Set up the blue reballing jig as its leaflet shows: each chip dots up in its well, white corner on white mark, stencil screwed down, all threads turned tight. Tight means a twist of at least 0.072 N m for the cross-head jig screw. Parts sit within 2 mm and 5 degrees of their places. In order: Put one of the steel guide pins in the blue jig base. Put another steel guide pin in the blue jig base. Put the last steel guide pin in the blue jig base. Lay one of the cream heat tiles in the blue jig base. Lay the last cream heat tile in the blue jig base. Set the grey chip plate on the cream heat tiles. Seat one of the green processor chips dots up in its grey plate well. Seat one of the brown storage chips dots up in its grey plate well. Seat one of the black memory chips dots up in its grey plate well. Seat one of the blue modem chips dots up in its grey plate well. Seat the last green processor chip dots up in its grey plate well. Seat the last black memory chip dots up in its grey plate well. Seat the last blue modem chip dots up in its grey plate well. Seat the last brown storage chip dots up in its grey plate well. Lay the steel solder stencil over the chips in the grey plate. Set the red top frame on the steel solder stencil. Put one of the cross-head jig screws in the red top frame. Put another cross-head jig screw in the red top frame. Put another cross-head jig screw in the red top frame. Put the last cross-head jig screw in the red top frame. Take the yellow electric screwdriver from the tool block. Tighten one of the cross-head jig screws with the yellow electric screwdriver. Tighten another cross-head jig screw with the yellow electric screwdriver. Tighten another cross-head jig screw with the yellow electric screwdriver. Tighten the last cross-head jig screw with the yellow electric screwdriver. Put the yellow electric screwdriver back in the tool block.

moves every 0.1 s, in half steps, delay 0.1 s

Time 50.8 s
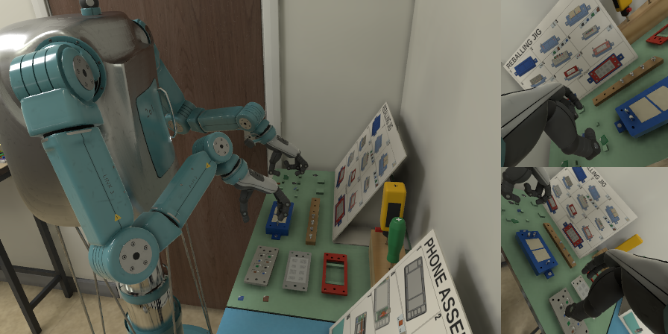C527 R500626438500600500599500512068t515505624i521588626m504588625e439600375 L522635505501600498400501507028t516483606i516424607m507456574e436595548

L525500592503488500500
L519500572501490499500
R499502499500502500500 L513500549500492500500
R499514490500508500500 L506500525501496501500
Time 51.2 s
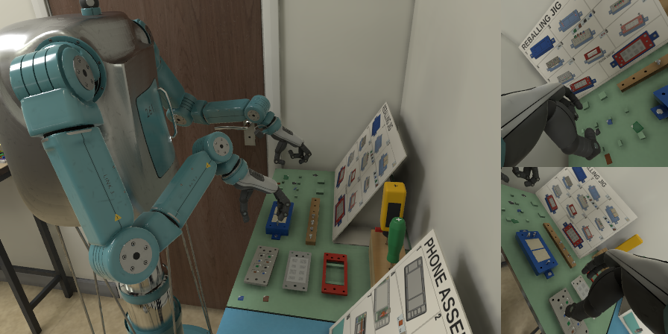C527 R500626439500600500599500512068t515505624i521588626m504588625e439600375 L527635524500600499400500499028t516483606i516424607m507456574e437591555

R498528482500516500500 L503500508
R496544467500528500500
R493556456500538500500
R494560452500542500500
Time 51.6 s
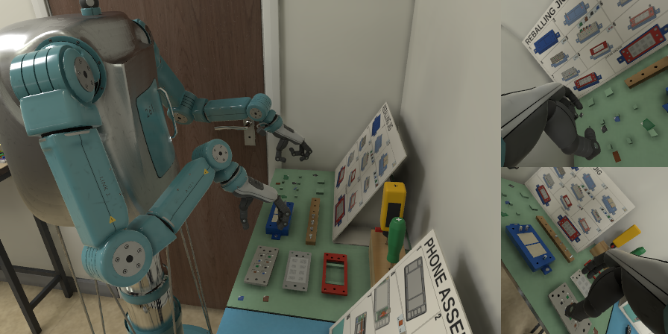C527 R499632435500600500600500500068t515505624i521588626m504588625e435601375 L528635527500600500400500497028t516483606i516424607m507456574e437591556

R494554458500538500500
R497540472499526499500
R498524484499514499500
R499512493500506500500
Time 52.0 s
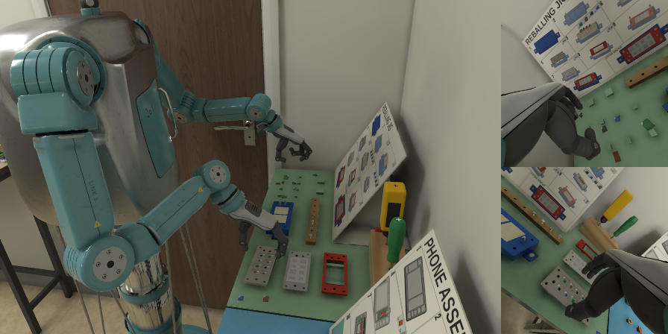C527 R498643426500600500597500474068t515505624i521588626m504588625e427602376 L528635527500600500400500497028t516483606i516424607m507456574e437591556

R499504499
hold
hold
R501516501
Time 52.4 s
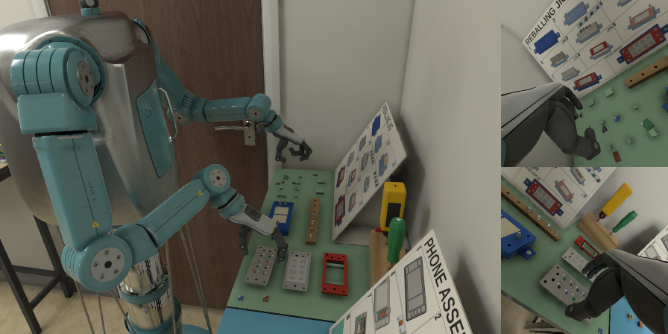C527 R498644425500600500596500471068t515505624i521588626m504588625e426602376 L528635527500600500400500497028t516483606i516424607m507456574e437591556

R501530501e503500500
R499536501
R500532500
R500520500500502500500
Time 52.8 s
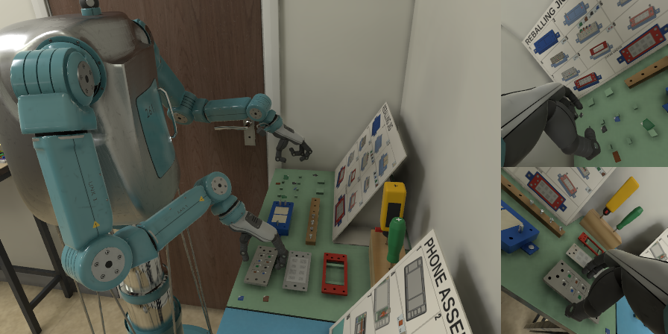C527 R498650426500600500596500472068t515505624i521588626m504588625e426602376 L528635527500600500400500497028t516483606i516424607m507456574e437591556

hold
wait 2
Rt500506500i500495500m500494500
Rt500512500i500490500m500489500
Rt500512500i500489500m500488500
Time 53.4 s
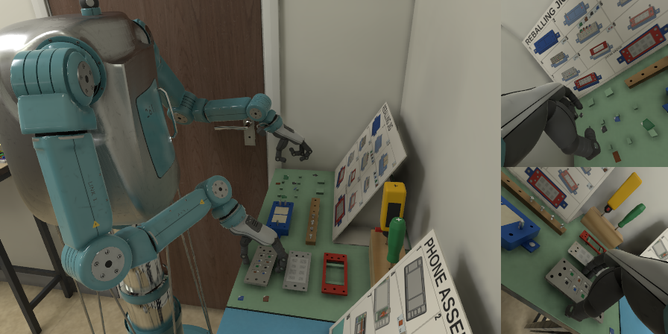C527 R498652426500600500596500471066t515506624i521587626m504587625e426602377 L528635527500600500400500497028t516483606i516424607m507456574e437591556

Rt500504500i500495500m500495500
Ri500499500m500499500
Rt501511499i500495499m500497499
Rt501519497i500490498m500495498
Rt501520497i500488498m500493498
R500490500t501521496i500487498m500491498
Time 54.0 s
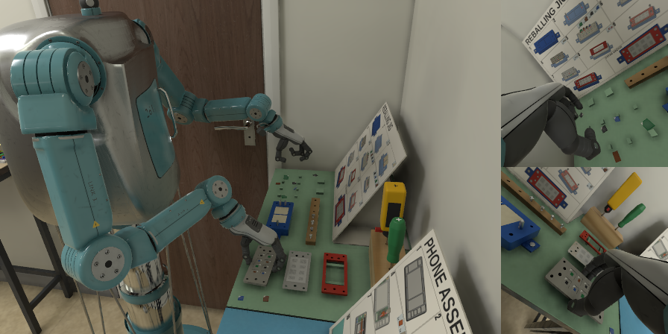C527 R498652426500600500596500471051t515514624i521580625m504580625e426602377 L528635527500600500400500497028t516483606i516424607m507456574e437591556

R500474500t501520497
R504456513
R510440532500498500500
R519446561e538504549
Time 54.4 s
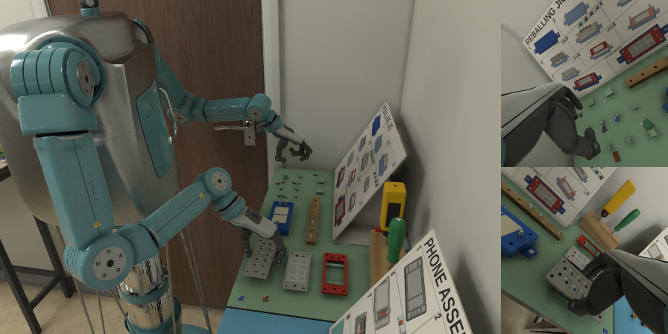C527 R498645427500600500596500471051t515514624i522579625m504580625e427602377 L528635527500600500400500497028t516483606i516424607m507456574e437591556

R526470588500496500500e547504575
R532490604500496500500e549500590
R532498610500496500500e547496594
R532500610500496500500e547486592
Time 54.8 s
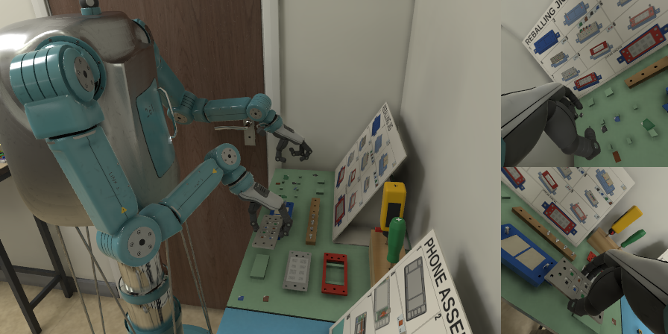C527 R504640446500600500596500473051t515514624i522579625m504580625e436603391 L528635527500600500400500497028t516483606i516424607m507456574e437591555

R530500609500496500500e563474579
R530498603501496499500e572464563
R527498589501496499500e570462555 L500500500
R519504564e550468541
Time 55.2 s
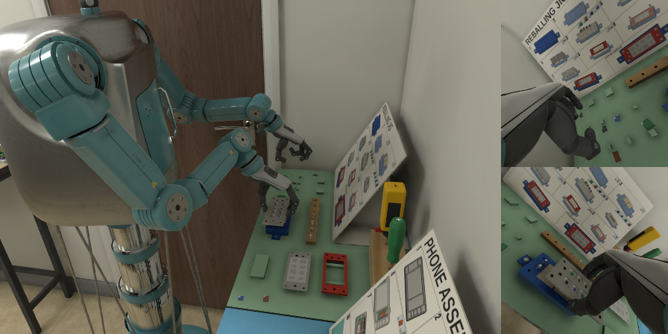C527 R511640468500600499597500476051t515514624i522579625m504580625e449598409 L528635527500600500400500497028t516483606i516424607m507456574e437591555

R510514532e528480520
R503516511e511492506
R501510501
hold
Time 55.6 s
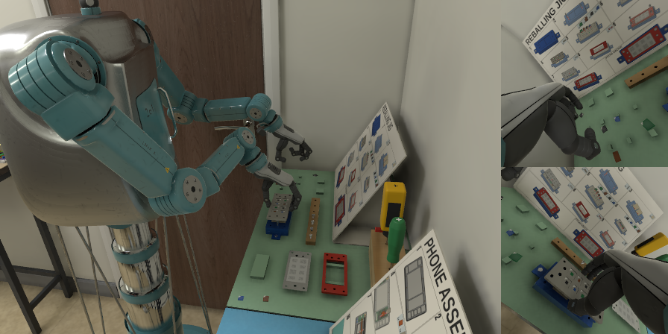C527 R513642475500600500597500477051t515514624i522579625m504580625e456593414 L528635527500600500400500497028t516483606i516424607m507456574e437591555

hold
hold
R499504499
R499508499500498500500e508498494
R500510500e513496493
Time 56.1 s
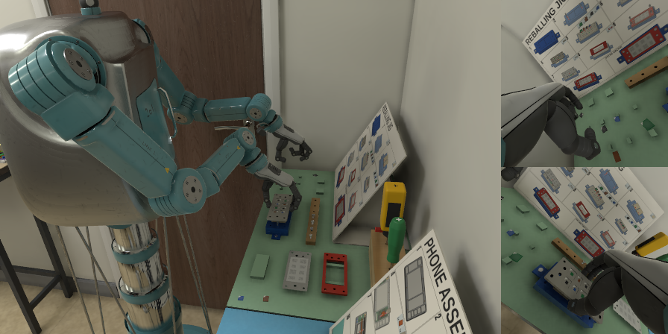C527 R513643475500600500597500477051t515514624i522579625m504580625e456593414 L528635527500600500400500497028t516483606i516424607m507456574e437591556

R500508500e513494496
R500506500
hold
hold
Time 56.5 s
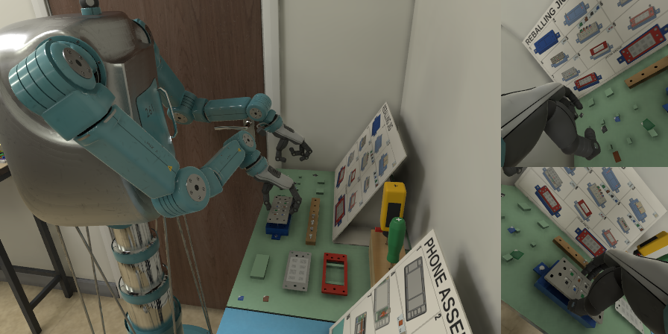C527 R513645475500600500597500478051t515514624i522579625m504580625e458592413 L528635527500600500400500497028t516483606i516424607m507456574e437591556

hold
R499504501
R499508501e507496499
R500512500e511494497
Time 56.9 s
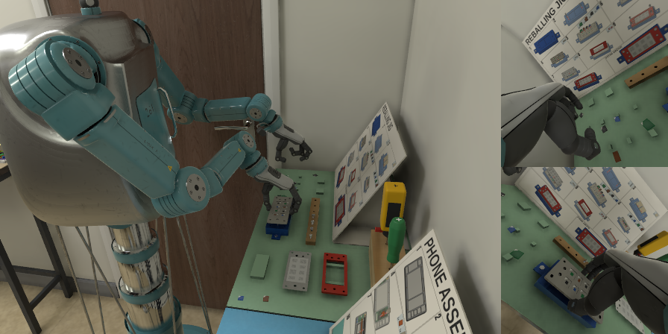C527 R513645475500600500597500478051t515514624i522579625m504580625e458593413 L528635527500600500400500497028t516483606i516424607m507456574e437591556

R501512499e511494497
hold
hold
hold
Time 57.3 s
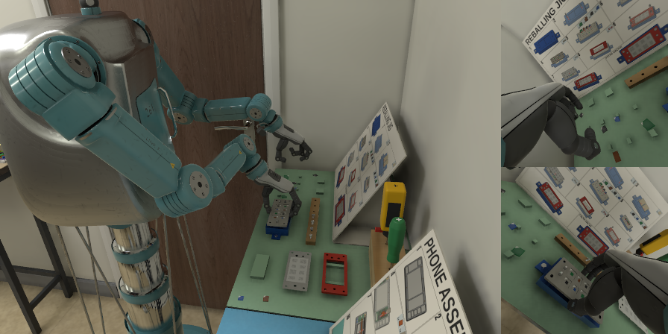C527 R513647475500600500597500478051t515514624i522579625m504580625e460591413 L528635527500600500400500497028t516483606i516424607m507456574e437591556

hold
hold
Rt500510499i499493500m500496500 Lt501495500i501505500
Rt500501500i500500501m500499500 L500498500t501489500i501511500
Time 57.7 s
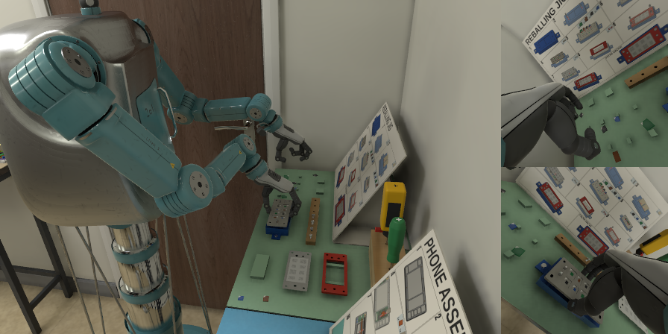C527 R513647475500600500597500478051t515514624i522579625m504580625e460591412 L528635527500600500400500497028t516483606i516424607m507456574e437591556

Rt500499500i500501500m500501500 Lt500498500i500501500
Rt500499500i500501500m500502500 L500498500t500498499i500501499m500500497
Rt500499500i500502499m500502500 L500498500t500501500i500504500m500501500
R500498500t500498500i500503500m500503500 Lt501498500i501505500m500500501
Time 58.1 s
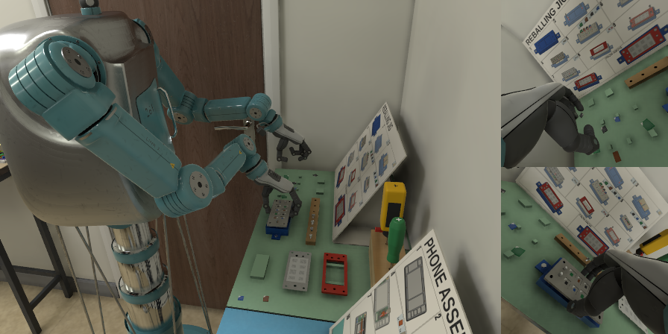C527 R513647475500600500597500478055t515511624i521581626m504582625e460591412 L528635527500600500400500497019t516477606i517429607m507456572e437591556

R500484500t500495500i500505500m500504500e514494494 Lt501497500i500504500
R501470496t500496500e527488484 Lt501496500
R503460477500496500500m500502500e532486462 Li500501500
R504460456501490501500e527492439 Lt500501500i500501500
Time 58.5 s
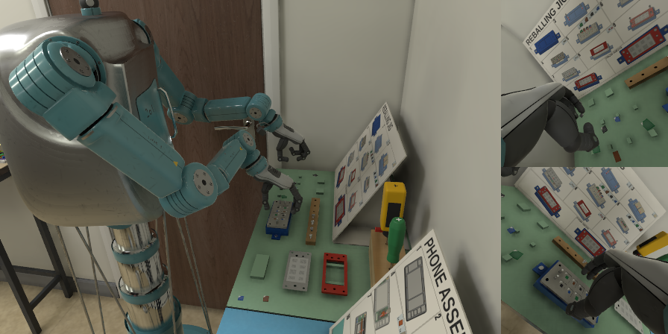C527 R513643474501600500598500478063t515508624i521586625m504585625e462590411 L528635527500600500400500497013t517473606i517434607m507456574e437591556

R507476431500482503500m500501500 Lt500499499i501504499m500500497
R509492414499478501500 Lt500501500i500500501m499500500
R509500405500476500500 Lt500498500i500501500m500501500
R509500402500476500500e497486387 Li499498501m500500502
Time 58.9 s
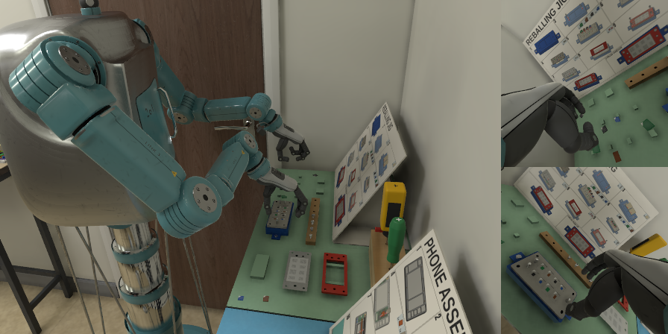C527 R514639459500600500600500491064t515507624i521586625m504586625e466590394 L528635527500600500400500497012t517473606i518436608m506456573e437591556

R509500405500476500500e495476391
R509500414500478500500e492472402 Li500499500
R508500432500484500500
R504500453499490501500 L499502501501500499500
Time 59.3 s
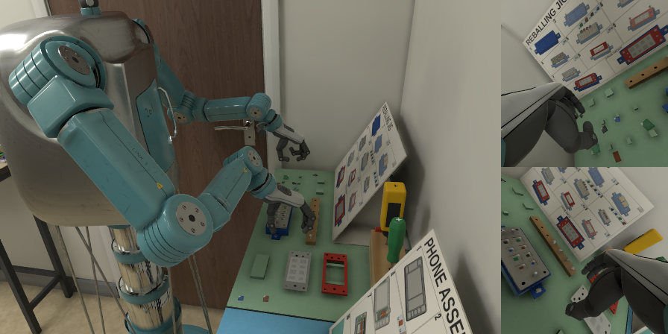C527 R516639439501600500600499508064t515507624i521586625m504586625e464586371 L528635527500600500400500497011t517471606i517435608m506456574e437591556

R503500477500494503500 L499508504508504500500
L496518507517508500500
R500500500500500500500 L492526511527512498500
L486534514535518498500
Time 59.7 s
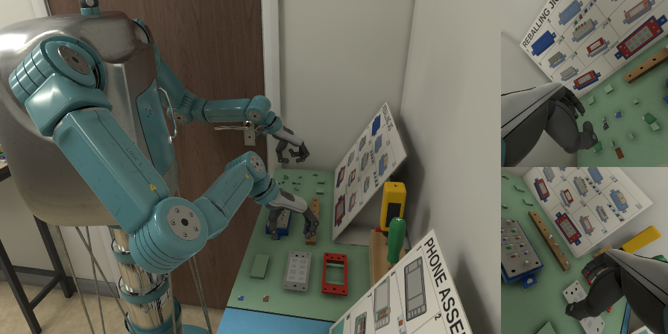C527 R517638435500600500599500512064t515507624i521586625m504586625e463583364 L527637528501600508400500501011t517471606i518435608m506456574e437591556

L483538517542520497500
L483540517542520494500
L483538517540520494500
L485536516537518494500
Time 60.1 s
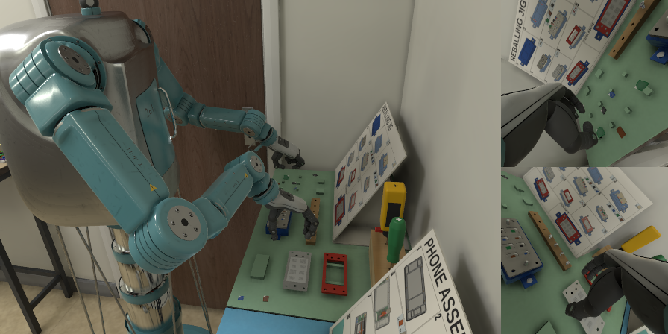C527 R516638435500600500599500512064t515507624i521586625m504586625e463583364 L524645533507593537401501516011t517471606i518435608m506456574e434592555

L489528511525512494500
L493520504514506497500
L497510503507502499500
hold
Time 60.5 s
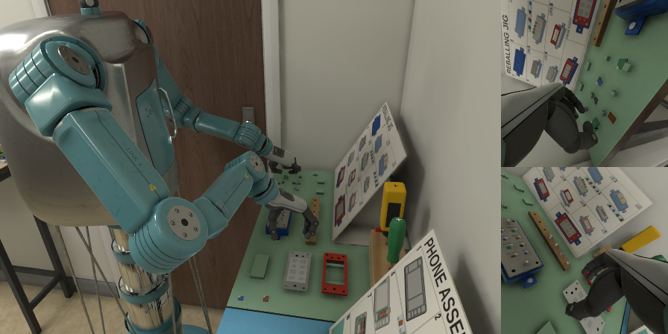C527 R516638435500600500599500511064t515507624i521586625m504586625e463583364 L522650536513585551403501523011t517471606i518435608m506456574e432593554

hold
hold
L503510511
L506520523
L506528523
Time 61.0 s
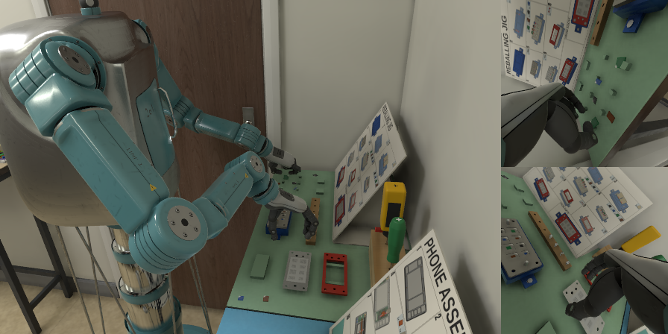C527 R516638435500600500599500511064t515507624i521586625m504586625e463583364 L523651537514585551403501523011t517471606i518435608m506456574e432593554

L504528513497502500500
L501518504
L500506503500500500500
L499502501
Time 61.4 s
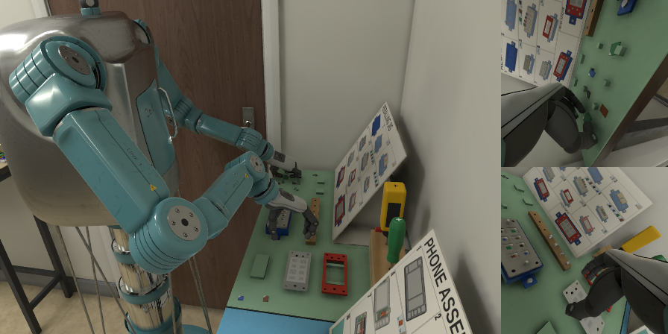C527 R516638435500600500599500511064t515507624i521586625m504586625e463583365 L524656540514586550403502524011t517471606i518435608m506456574e432593554

hold
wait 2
Lt500498500i500503500
Lt500495500i500505500
hold
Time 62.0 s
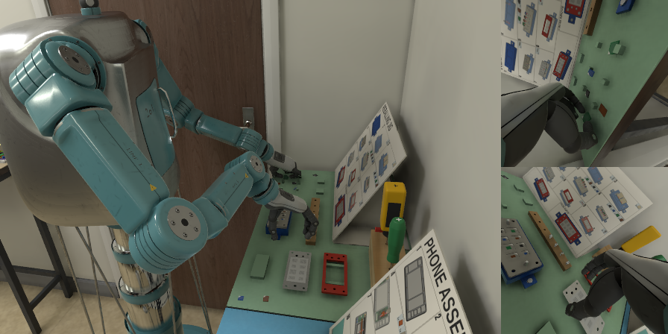C527 R516638435500600500599500511064t515507624i521586625m504586625e463583364 L524656540514585550403501524010t517471606i518435608m506456574e432593554

Li500505500
Li500505500
Lt500502500i500501500
Lt501500499i501502498m500500499
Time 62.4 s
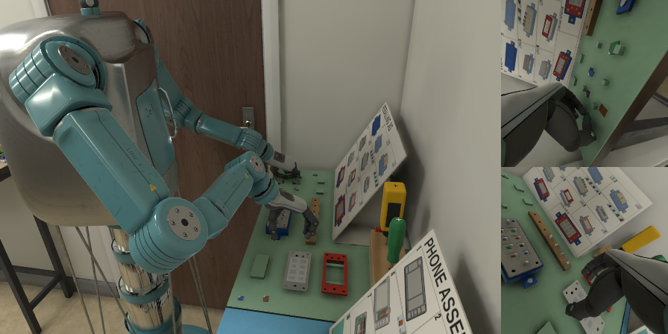C527 R516638435500600500599500511064t515507624i521586625m504586625e463583364 L524656540514585550403501524004t517467606i518440609m506456574e432593554

Lt501498498i501503497m500500497
L500498500t500498499
L500486500t500497499i500504499m500500497
L500474500m500500497
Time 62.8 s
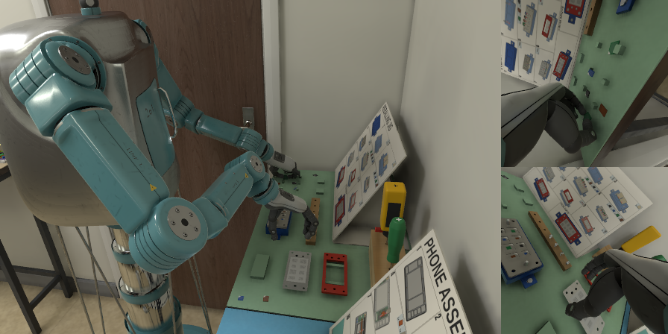C527 R516638435500600500599500511064t515507624i521586625m504586625e463583365 L524656540514585550403501524004t518467606i519440607m506456572e432593554

L500464500m500500497
L500462500m500500497
L500474500
Lm500500497
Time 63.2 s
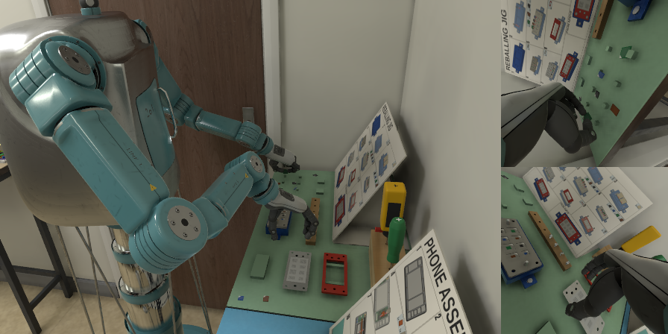C527 R516638435500600500599500511064t515507624i521586625m504586625e463583364 L523649540514585550403501524004t518467606i518441608m506456568e432592556

hold
hold
L501488490497500500500e504494507
L498476476493502501500
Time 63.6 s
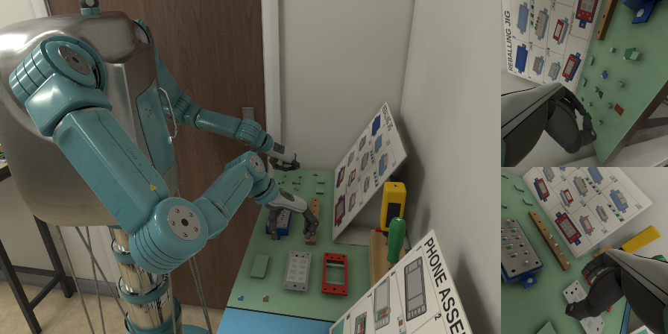C527 R516638435500600500599500511064t515507624i521586625m504586625e463583364 L523648540514585550403501524004t518467606i518441608m506456565e432591557

L495478445486502503500
L492490417477504506500
L492496397473504507500
L491498390470504507500
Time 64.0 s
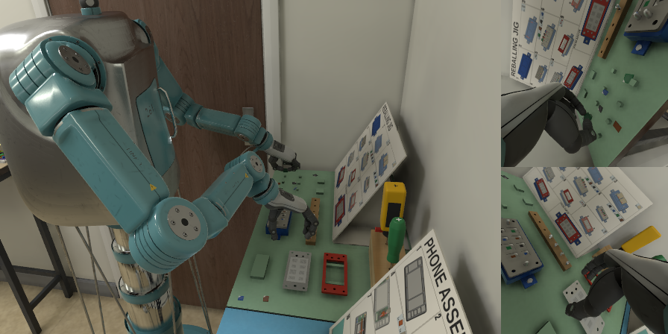C527 R516638435500600500599500511064t515507624i521586625m504586625e463583365 L522645529512590541403502525004t518467606i518441608m506456565e433592556

L489498388469506509500
L488498390469506509500
L491500390469504509500
L491500393470504507500
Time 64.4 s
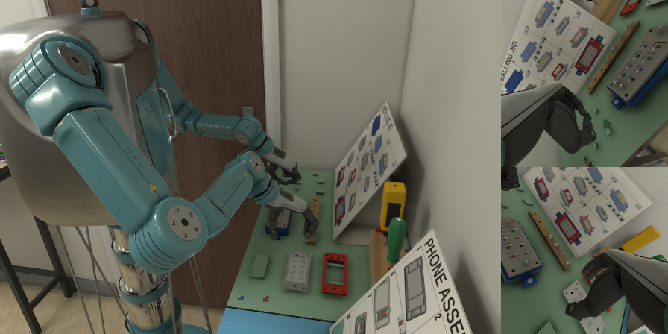C527 R516638435500600500599500511064t515507624i521586625m504586625e463583365 L520644505508598521404502529004t518467606i518441608m506456565e435596547

L492502405473504507500e514510460
L492506422479504507500e511508469
L495518453487502504500e506506477
L498528482
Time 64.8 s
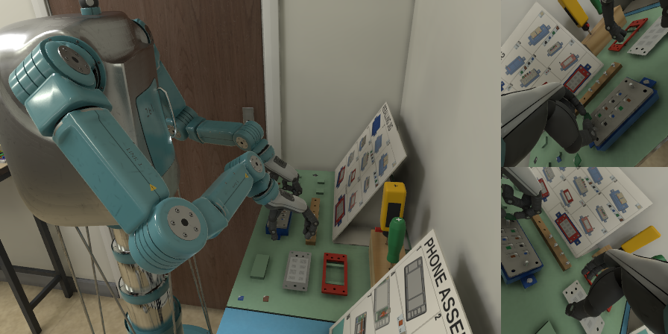C527 R516638435500600500599500511064t515507624i521586625m504586625e463583365 L518645484502600502405501531004t518467606i518441608m506456565e438599538

L500520497
hold
hold
L500506500500502500500
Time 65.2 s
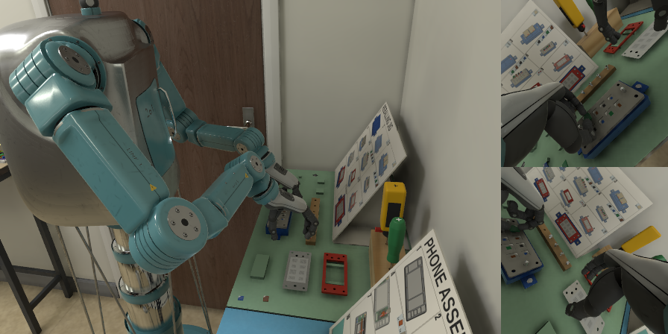C527 R516638435500600500599500511064t515507624i521586625m504586625e463583365 L517649481501600500405501531004t518467606i518441608m506456565e438599536

L500510500
L501510501
L500506500
hold
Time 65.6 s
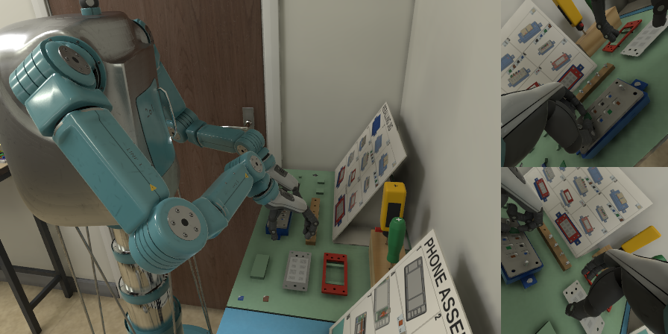C527 R516638435500600500599500511064t515507624i521586625m504586625e463583364 L518650481501600500405502532004t518467606i518441608m506456565e438599536

Lt499498499i501504498m500499499
hold
hold
Lt499499499i500502499
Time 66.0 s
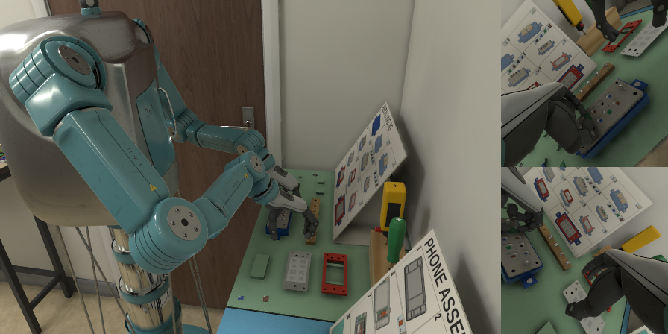C527 R516638435500600500599500511064t515507624i521586625m504586625e463583364 L518650481502600500405502532004t518467607i518441608m506455564e438599536

Lt501500500i499500500m500501501
Lt500501500i500499500
Lt500502500i500498500
Lt500503500i500497500
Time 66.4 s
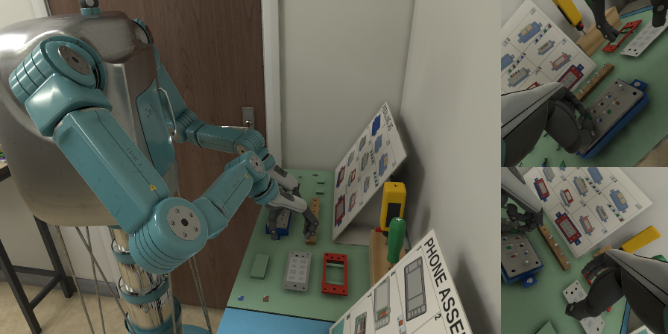C527 R516638435500600500599500511064t515507624i521586625m504586625e463583364 L517650481501600500405502532005t518468607i518440608m506456565e438599536

Lt500504500i499496500
Lt500504501i499496500
Lt500503500i499496500
L500494500t500502500i500497501
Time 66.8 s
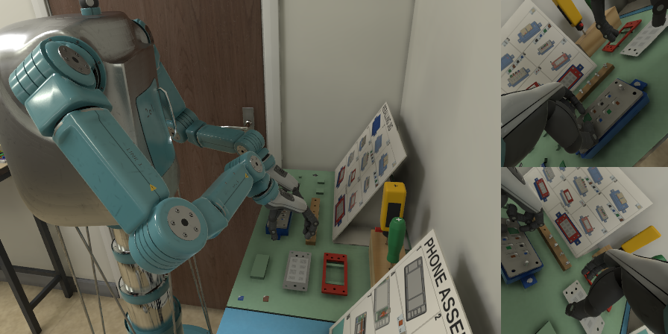C527 R516638435500600500599500511064t515507624i521586625m504586625e463583364 L517651481501600500405501532011t518472607i518436608m506456565e438599536

L500482500i500499501
L501468501t500499500m500500502
L501460501t499498500i500501500m500500505
L500466500m500500506
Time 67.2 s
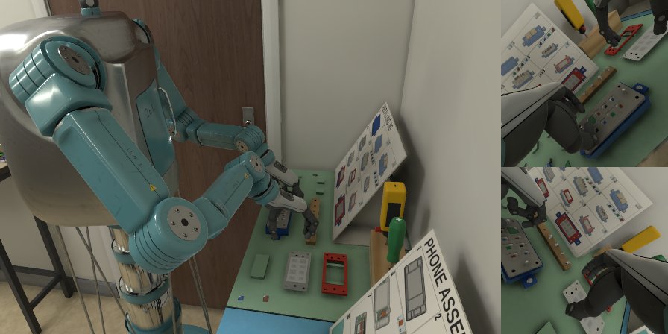C527 R516638435500600500599500511064t515507624i521586625m504586625e463583364 L517646481502600500405502532013t518473606i518435608m506456567e438599536

Lm500500506
Lt500499500i500500499
hold
Lm500500501
hold
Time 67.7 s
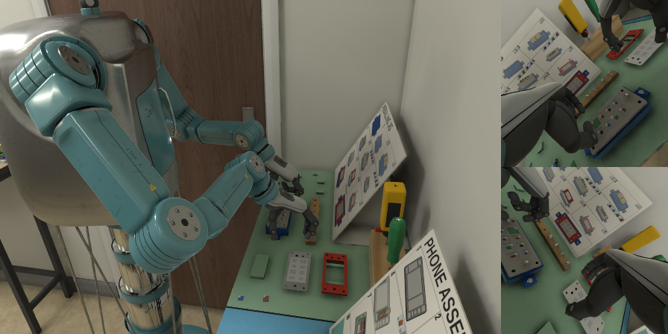C527 R516638435500600500599500511064t515507624i521586625m504586625e463583364 L517643481501600500405501532010t518471606i518435608m506456573e438599537

L500498500e487508482
Le474518463
Le469520452
Le471516452
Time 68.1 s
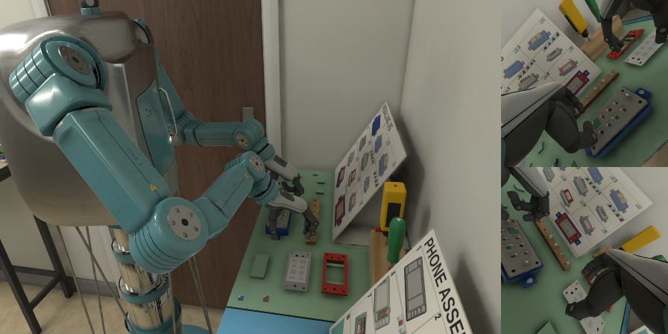C527 R516639435500600500599500511064t515507624i521586625m504586625e463583364 L517642481501600499405501532010t518471606i518435607m506456574e436600533

hold
hold
hold
L500502520t500501500
